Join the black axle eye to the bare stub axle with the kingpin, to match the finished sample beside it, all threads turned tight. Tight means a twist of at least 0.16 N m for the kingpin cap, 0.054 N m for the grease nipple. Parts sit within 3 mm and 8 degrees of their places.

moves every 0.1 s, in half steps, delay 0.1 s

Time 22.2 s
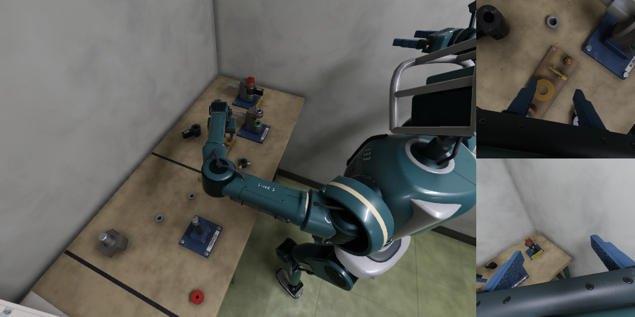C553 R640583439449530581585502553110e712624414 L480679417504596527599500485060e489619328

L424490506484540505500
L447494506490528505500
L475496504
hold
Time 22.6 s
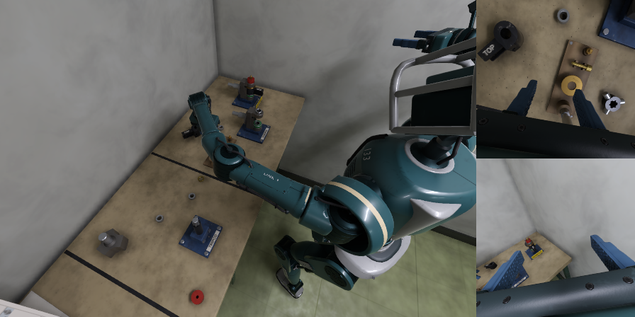C553 R640584439449530581585502553110e712624414 L469678418507598519594500465060e494620339

L498500499499500502500
hold
hold
B502501498
B509506491
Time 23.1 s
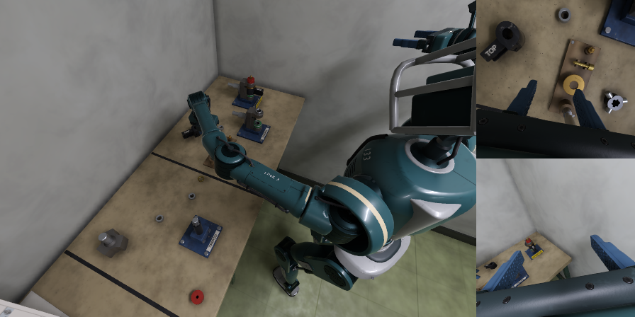C553 R640584439449530581585502553110e712624414 L469678418506598518594500465060e495620339

B521514480
B533522470
B542527462
B546529458
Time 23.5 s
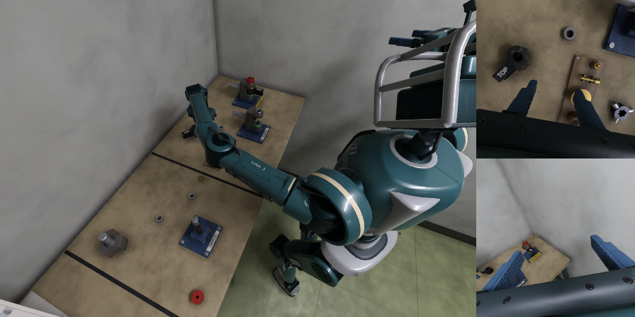C553 R637583441455530584588502547110e708624412 L464677431507598518591501459060e487620348

B546529458
B541526462
B532521470
B521514480
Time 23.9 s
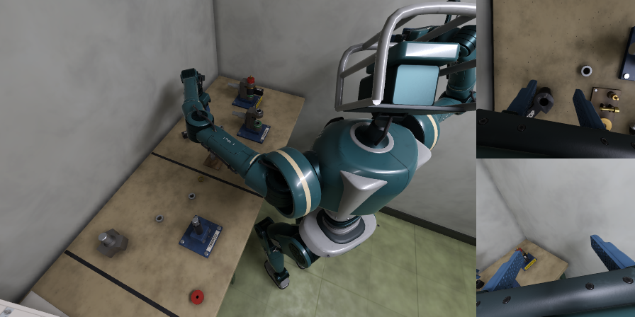C553 R630584447465530589593502536110e698624409 L458678457510598517586500449060e471620372

B509506491
hold
hold
hold
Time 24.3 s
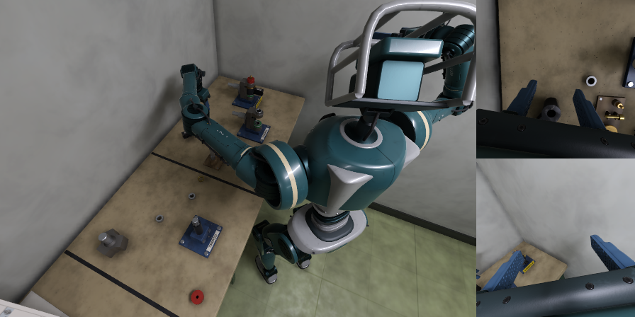C553 R630584448467530590594502534110e695624408 L458678463510598516584500446060e467620380

hold
hold
hold
L491504489497508501497
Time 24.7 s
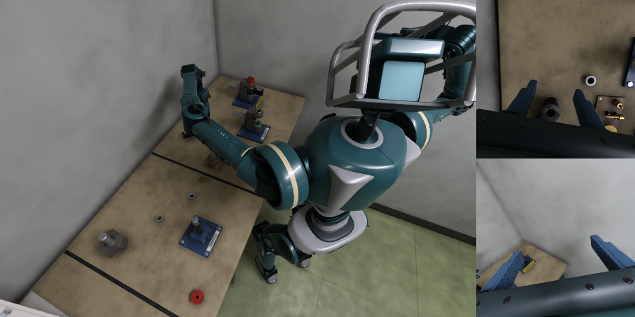C553 R630584448467530590594502534110e695624408 L458678462510598517584501447060e467620380

L481508475495516503494
L471512461492522506500
L465514452491528508496
L462514449490530509500
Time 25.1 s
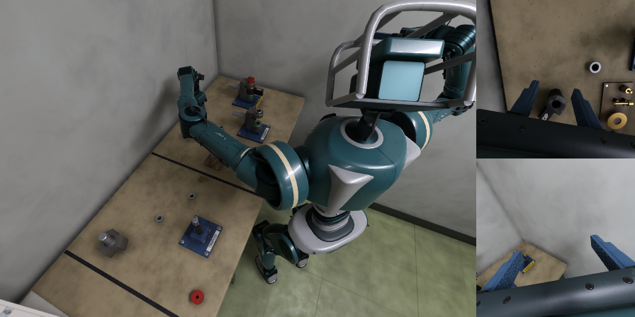C553 R629584448467530590594502534110e695624408 L452680455508599510575501434050e463620376

L461516447489532509500
L460514449490532509500
L462514451490530509500
L469510460493524508500
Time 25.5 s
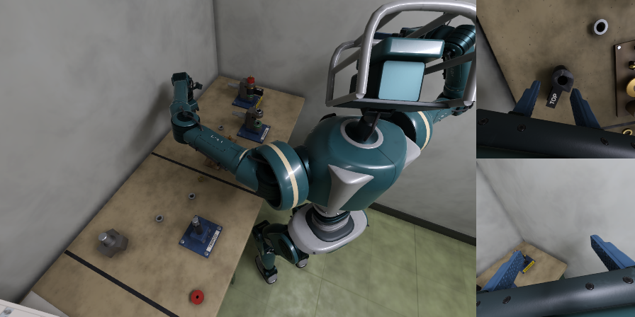C553 R629583448467530590594502534110e695624408 L444683444503600502558500419050e459621370

L480508472496516505500
L490504486497508501500
hold
hold
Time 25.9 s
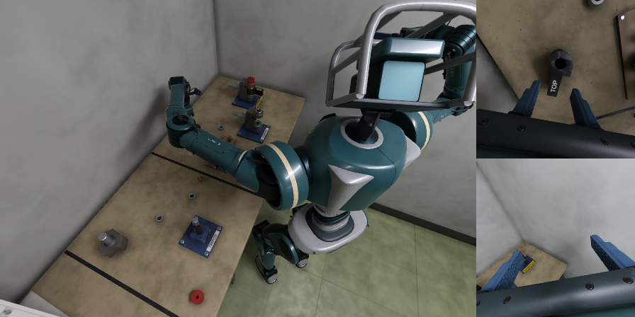C553 R629583448467530590594502534110e695624408 L441684441501600500552500414050e457621368

hold
L498522499501500503500
L498544499
L499558497502502501500
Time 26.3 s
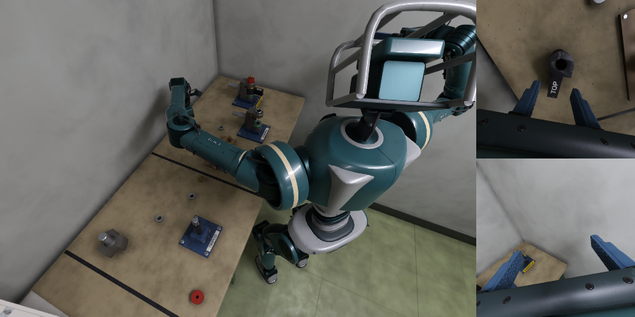C553 R630584448467530590594502534110e695624408 L441687441500600500552500414050e457621368

L500556500502502501497
L498550499
L500544500
L500536500
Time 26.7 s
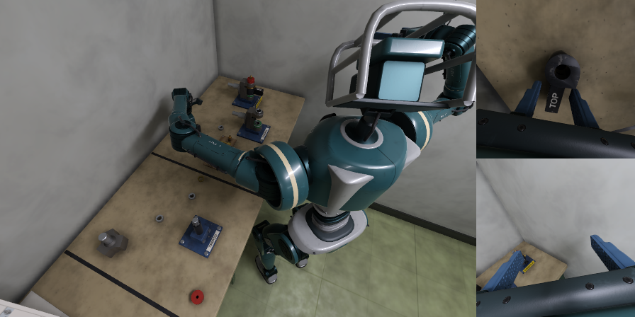C553 R629584448467530590594502534110e695624408 L441699440499600501551501414047e458628368

L500524500
L500512500
hold
hold
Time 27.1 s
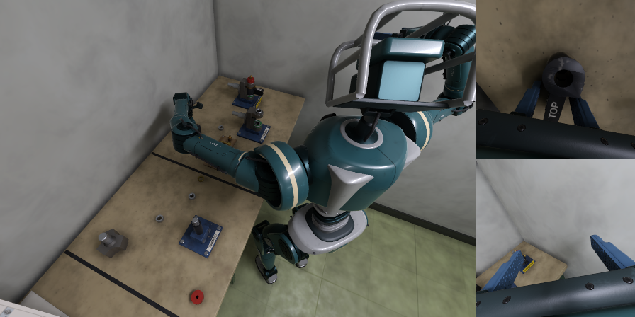C553 R629583448467530590594502534110e695624408 L441703440499600501551501414047e458629369

L500498500500500500460
L500498500500500500460
L500500500500500500460
L500500500500500500466
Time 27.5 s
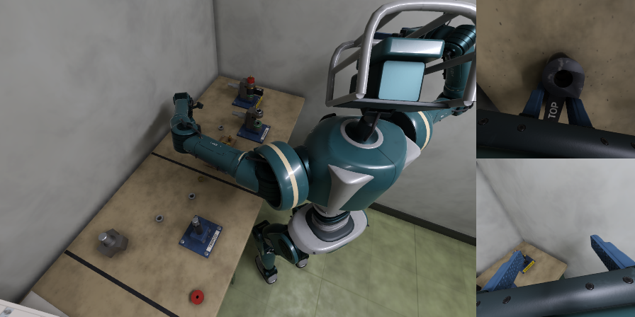C553 R629584448467530590594502534110e695624408 L441702440499600501551501414025e458629369

hold
hold
hold
hold
L503478499500492500500
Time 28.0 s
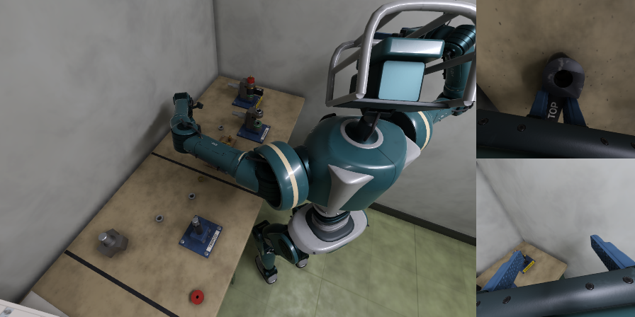C553 R629584448467530590594502534110e695624408 L441702440499600501551501414022e458629369

L510456495500482500500
L534440482502462501500
L563440464503442499500
L587452454501428498500
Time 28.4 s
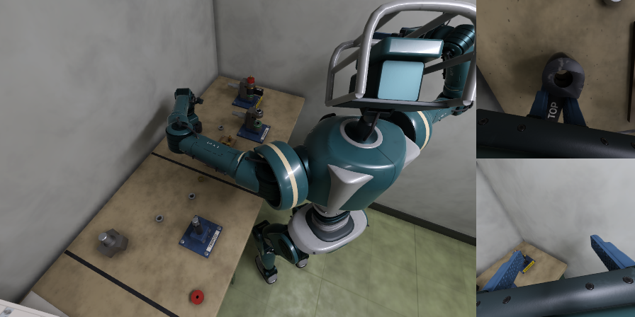C553 R629584448467530590594502534110e695624408 L448693436499600501571501430022e454624362

L601464450501422498500e479470457
L609476452500420500500e486476468
L614478456501420498500e492480480
L617478461501420498500
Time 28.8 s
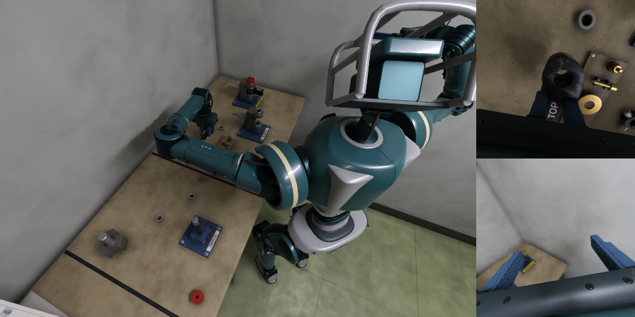C553 R629584448467530590594502534110e695624408 L470688426499600500598501480022e451619355

L616476469501420498500
L620478477501420498500
L621478486503418499500
L620480494502420501500
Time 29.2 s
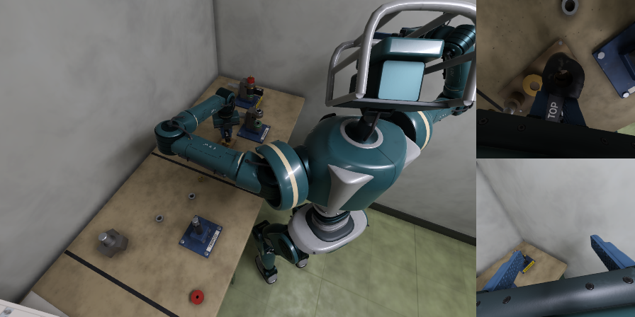C553 R629583448467530590594502534110e695624408 L491685421500600499595500530022e452617358

L620484502502420501500e541486567
L618488512502420501500e551486574
L609492520503424499500e556490572
L588496521503440499500
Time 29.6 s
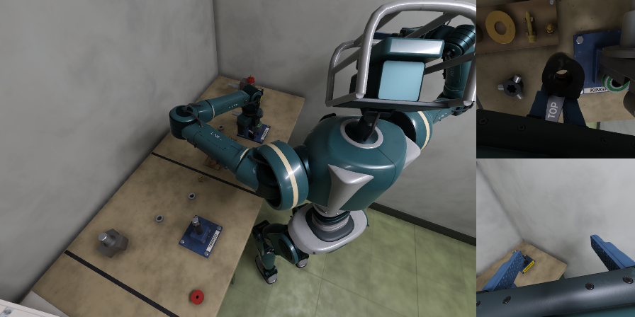C553 R629584448467530590594502534110e695624408 L519682423500600500559500581022e463614375

L559500518502458501500
L530500510500478500500
hold
hold
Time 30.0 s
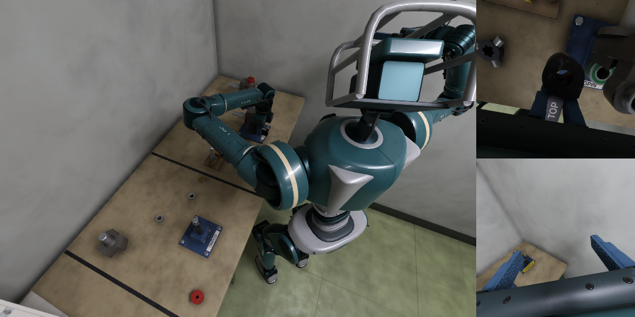C553 R629584448467530590594502534110e695624408 L527683425500600500542500591022e468615380

L498496499502500501500
hold
hold
L513502511
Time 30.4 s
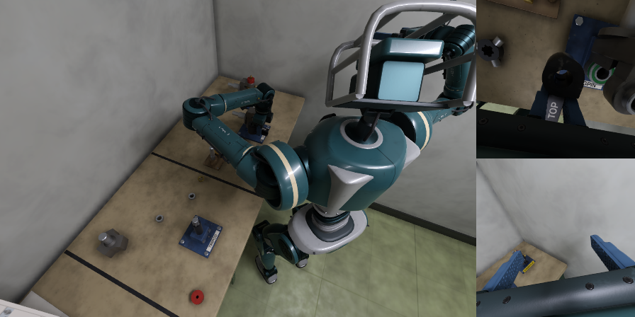C553 R629584448467530590594502534110e695624408 L527683425501600500542500591022e468615380

L526508523502498501500
L533508534
L531502540
L527498545
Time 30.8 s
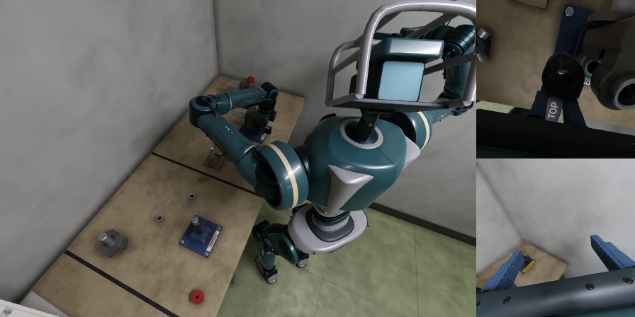C553 R629584448467530590594502534110e695624408 L533685432501600500541499591022e474617386

L524496546
L511496544
L496496537
L485502525
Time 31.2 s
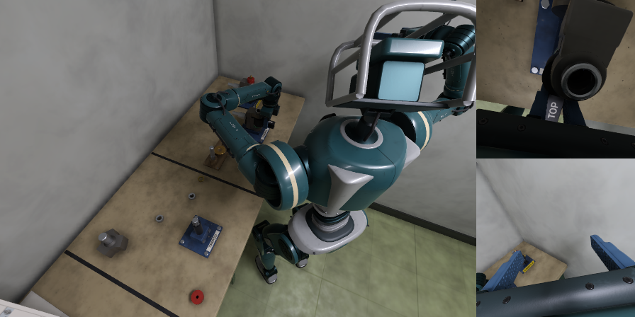C553 R630584448467530590594502534110e695624408 L535685441501600500541499591022e480618390

L487504513
L492502506
hold
hold
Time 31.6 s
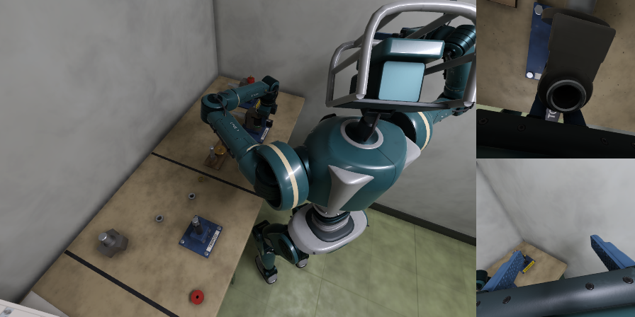C553 R630583448467530590594502534110e695624408 L534686442501600500541500591022e480619391

hold
L499498502500500500500
hold
hold
hold
L500496500
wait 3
L500500500500500500518
hold
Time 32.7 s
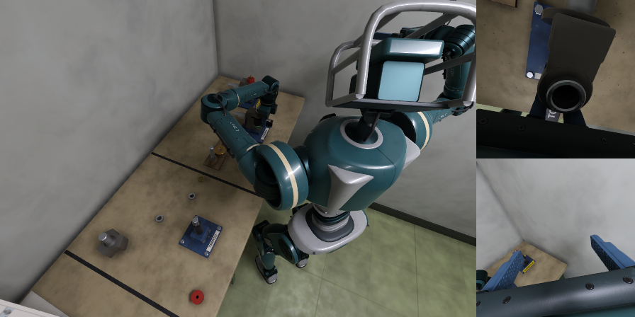C553 R629584448467530590594502534110e695624408 L534686442501600500541500591023e480619391

hold
hold
R498504506497500501500 L500496500
R494516525494498506500 L503478499501500503500
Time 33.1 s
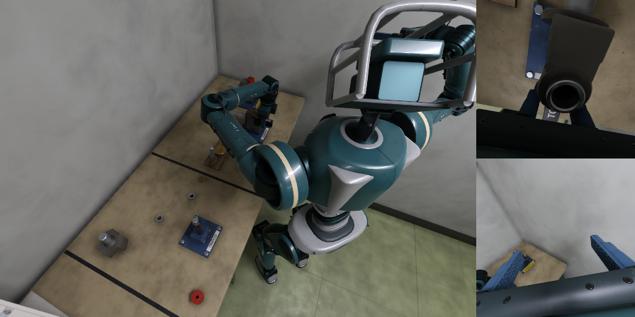C553 R629584448467530590594502534110e695624408 L534686443501600500541500591040e480619391

R486530548485494512494 L504452499503504503500
R476550570480492516500 L503428499504516508500
R465560579477490518495 L498408499506530513500
R452568579476490515500 L484392503513546519500
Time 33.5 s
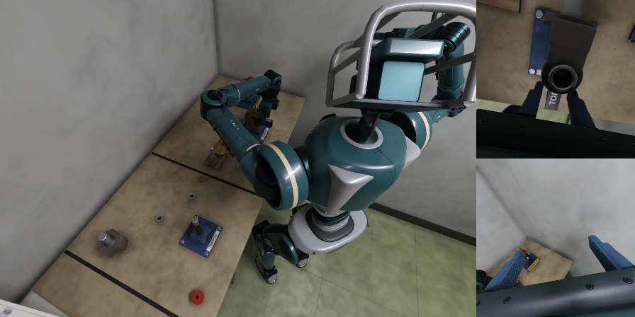C553 R626590457462535585592512536104e694629411 L534677442499600502545499589040e481613390

R449566571479490512496 L470386507516554520500
R450558555482492509500 L459402507517552518500
R452548541485494508500 L457422509514544515500
R454544535487494506497e504468499 L454432510514540513500
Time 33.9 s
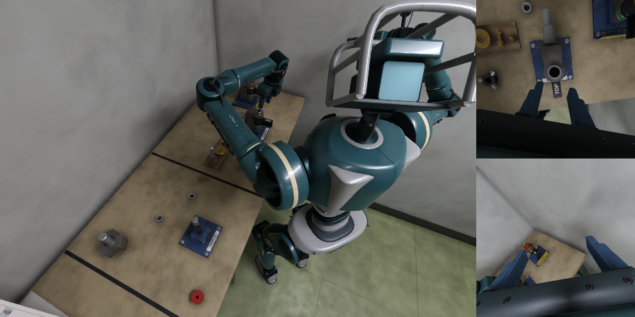C553 R615604472452545575587528540096e694627410 L528653444487598517576499565040e477599384

R451548534487492506500e475514536 L445432513517544512500
R440554535486490504500 L431432517520548511500
R426560532485490501496 L415432520524554510500
R413562526485490501500 L403434520527558507500
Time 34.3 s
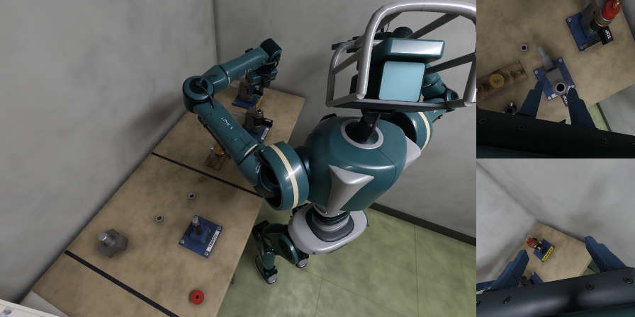C553 R603615479446551567584534542089e685634421 L515638447487593534593499536040e467596373

R406560517485488499496 L396440520530562506500
R401558511486486497500 L392446520531564502500
R398554503488486498496 L394448519532564500500
R396550495491484497500 L397446518531562496500
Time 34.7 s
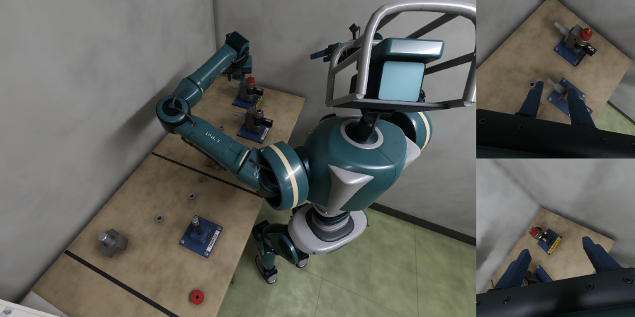C553 R585626482441557557581538545085e673641430 L496627450502584554600499498040e456600360

R395544486493484496496 L413446513527556494500
R396540477494484494500 L438454509521542494500
R396536469494484494497 L466468506511526498500
R396530463496482492500 L487486502504512499500
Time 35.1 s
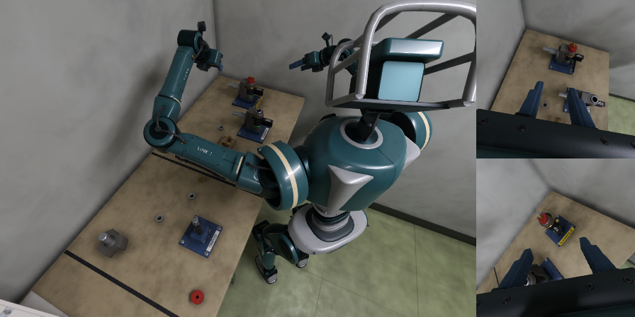C553 R560637478437563545576538553074e652647440 L477615453529571564591500458040e450608351

R399528455498480493496 L499498502502504501500
R399524449501480492500
R401522443503480492496
R405522438504480493500 L501500498
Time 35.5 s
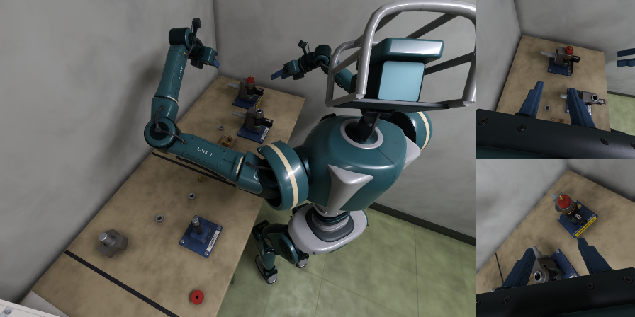C553 R541642470435567536570534562070e639648443 L476614453532570564589500455040e450608351

R410524434504480493500
R414526429507480492500
R417530426509480492500
R422536425509480492500
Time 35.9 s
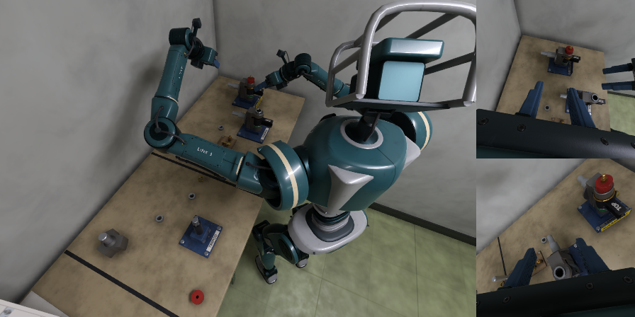C553 R522647455434569530562528573066e622648444 L476614453531570564590500455040e450608351

R429544423508478494500
R433550423510478495500
R440560423512480496500
R445566425514480496500
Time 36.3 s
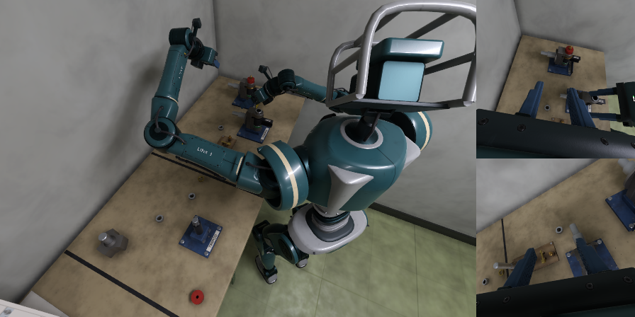C553 R507656439434571525552519584066e610651441 L476614453531570564590500455040e450608351

R451572426512480496500
R454576430512482496500
R460582432514482496500
R464586433513482498500
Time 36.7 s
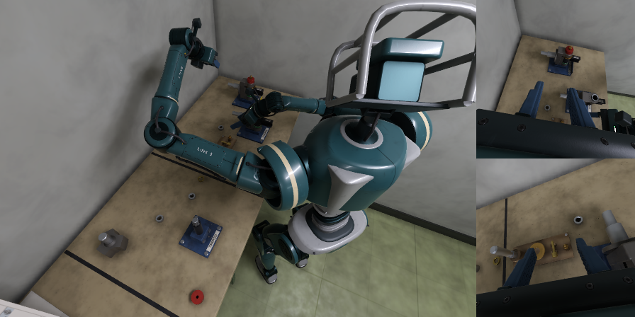C553 R496670423433571522540510591066e601656435 L476614453531570564590500455040e450608351

R470578444511484499500
R479562457509488499500
R488540473505492497500
R496518486
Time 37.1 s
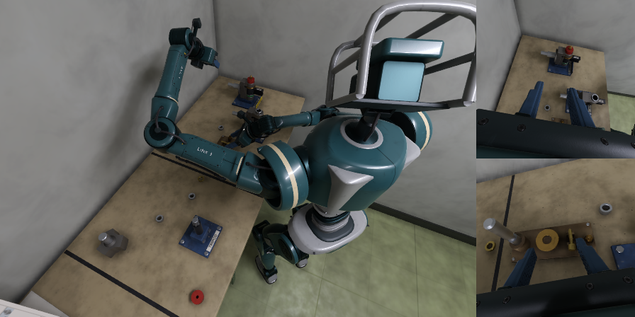C553 R490686411431569521530501596066e596663429 L476614453531570564590500455040e450608351

hold
hold
hold
R477514499
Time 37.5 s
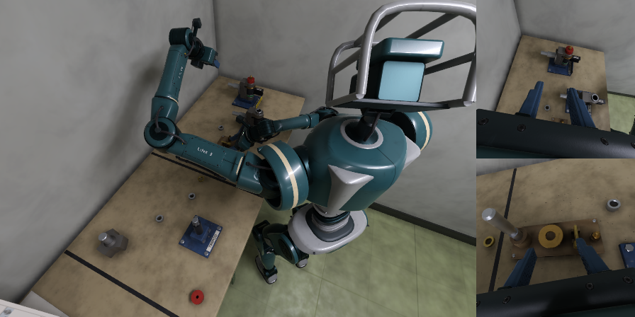C553 R489688409431570520528500596066e596663428 L476614453531570564590500455040e450608351

R456528500499498502500
R449536500
R458536505
R470528507
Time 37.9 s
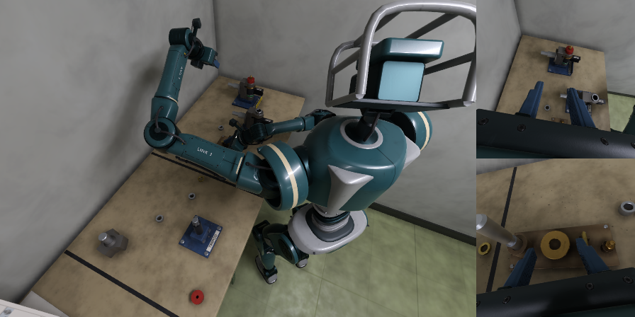C553 R481694409431569519527501596066e591664425 L476614453531570564590500455040e450608351

R479520506
hold
R497502501
hold
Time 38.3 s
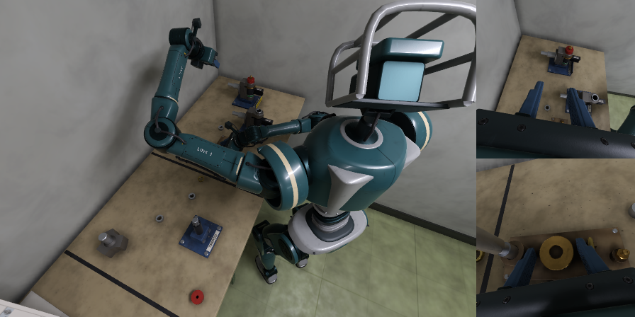C553 R477698410430569519527501596066e588665422 L476614453531570564590500455040e450608351

R499500502500500500460
R500500500500500500460
R500500500500500500460
R500500500500500500460
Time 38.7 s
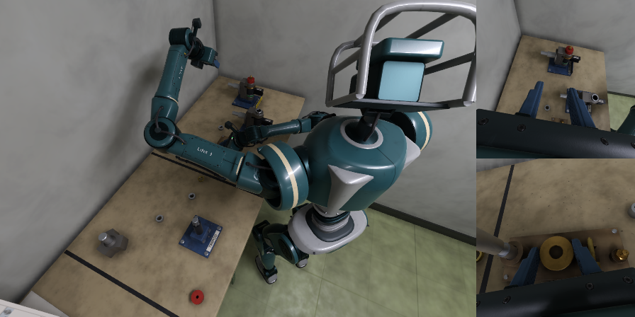C553 R477698410430569519527501596053e588665422 L476614453531570564590500455040e450608351

R500500500500500500490
R500500500500500500490
R500500500500500500490
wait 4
R503476499
R511450499
R537436498500504500500
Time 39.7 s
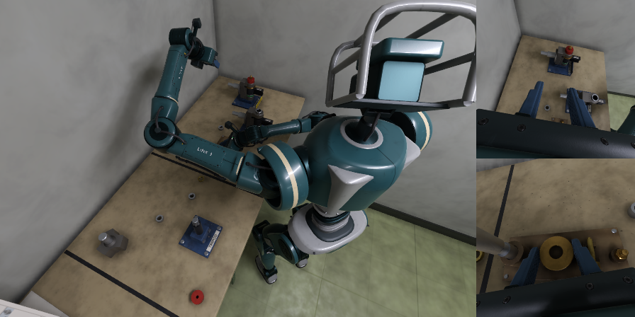C553 R478694410430569519527501596052e588663424 L476614453531570564590500455040e450608351

R565440496500506500500
R587446500500506500500e556492540
R595452505500506500500
R600458510501506498500
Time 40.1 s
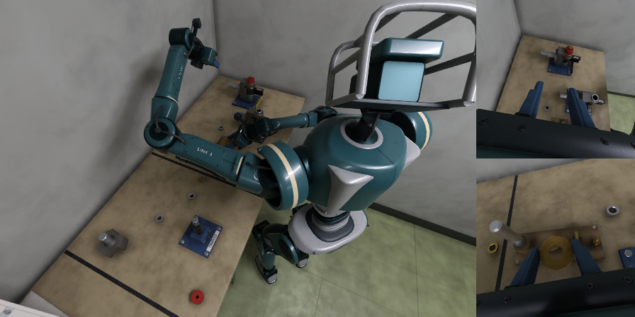C553 R492682410431569522531501595052e599661431 L476614453531570564590500455040e450608351

R598460516501506498500
R597460526
R594462534500506500500
R592464546500506500500
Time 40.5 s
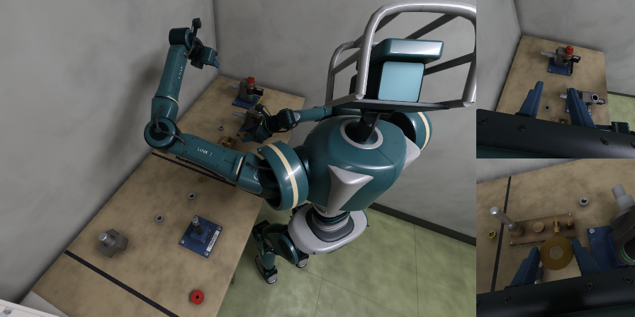C553 R510675414432569524533500594052e611660436 L476614453531570564590500455040e450608351

R589470555500506500500
R581484567500506500500
R572498575501506498500
R554508567501504498500e581482498
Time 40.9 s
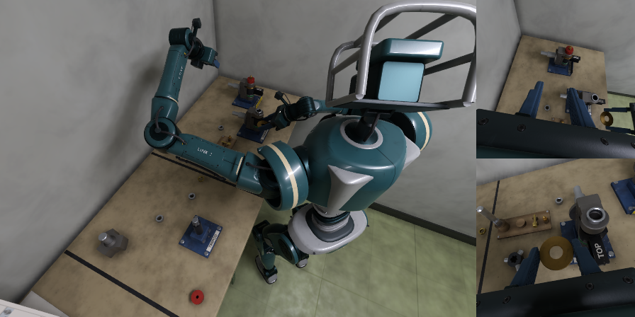C553 R530669427433569527538500592052e636656440 L476614453531570564590500455040e450608351

R534512549500504500500e556486496
R516510527
hold
hold
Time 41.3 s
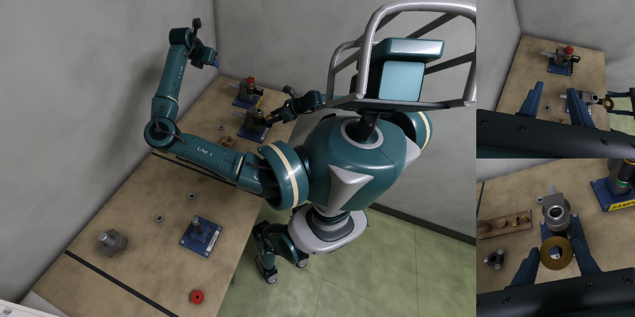C553 R536671436434569529540500592052e643654439 L476614453531570564590500455040e450608351

hold
hold
R497512509
R494520517502498501500
R492520518
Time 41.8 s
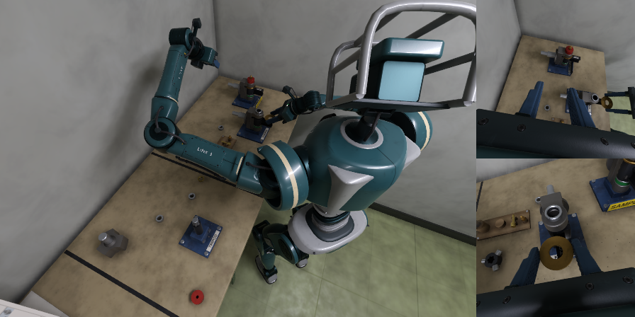C553 R536673438434569529540500592052e643654439 L476614453531570564590500455040e450608351

R490514516
R488508511499500502500
R485502508
hold
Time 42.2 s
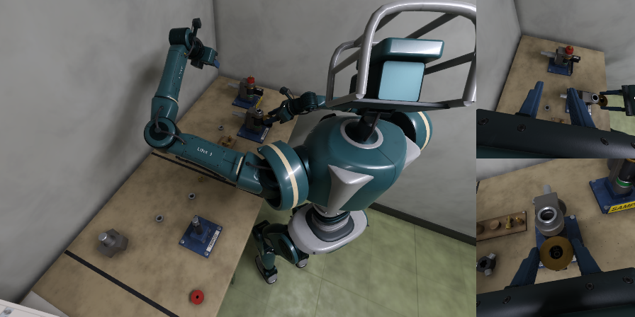C553 R534675440433569529539500592052e643656439 L476614453531570564590500455040e450608351

hold
hold
R492498506
R482500509
R473500512
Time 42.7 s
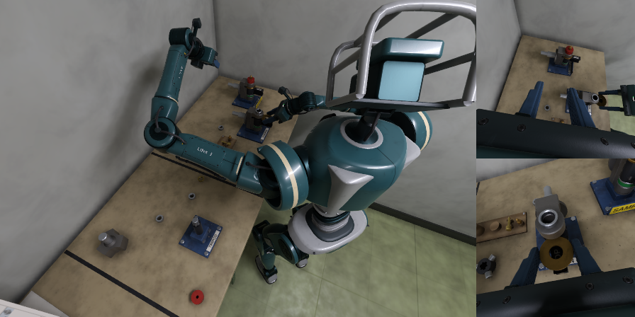C553 R532676441433569529539500592052e640656439 L476614453531570564590500455040e450608351

R468500513
R470500513
R473500512
R478500509
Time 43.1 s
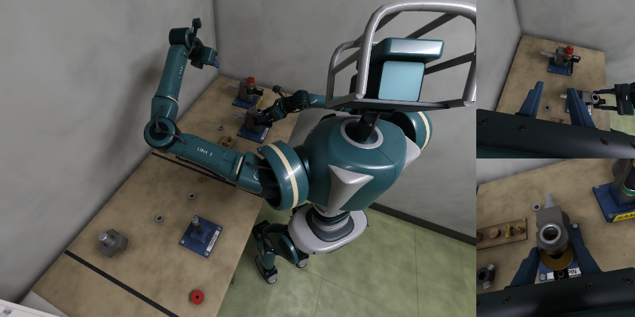C553 R525676444433569529539500592052e634656440 L476614453531570564590500455040e450608351

R482500509
hold
R497500501
R500500500
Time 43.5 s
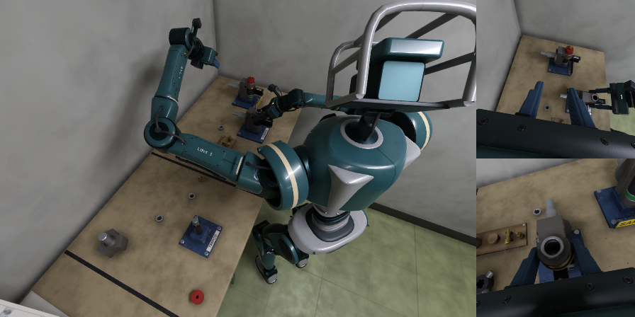C553 R522676445433569528539500592052e632656440 L476614453531570564590500455040e450608351

hold
R500500500500500500513
hold
hold
hold
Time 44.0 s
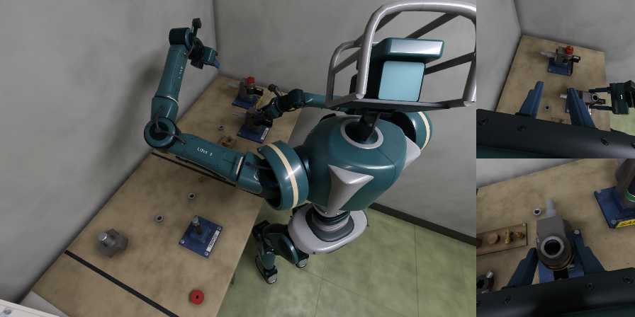C553 R522676445433569529539500592063e632656440 L476614453531570564590500455040e450608351

R503500499
R520496490
R542492481
R557486469500498500500
